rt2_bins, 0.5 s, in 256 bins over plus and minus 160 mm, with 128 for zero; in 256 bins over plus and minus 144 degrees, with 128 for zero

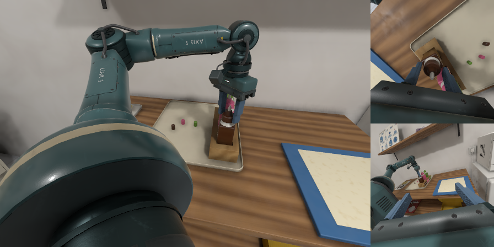R 337 -280 266, 36 93 -7, 93 -37 -7, 110. L 390 391 151, 1 0 -100, -4 100 0, 51. Base. Head 61 34. Camera 72 78 403, 40 73 -56, 88 -48 0

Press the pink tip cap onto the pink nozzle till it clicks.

0 128 128 128 128 128 128 0 119 148 186 126 132 154 136 128 128 128 128 128
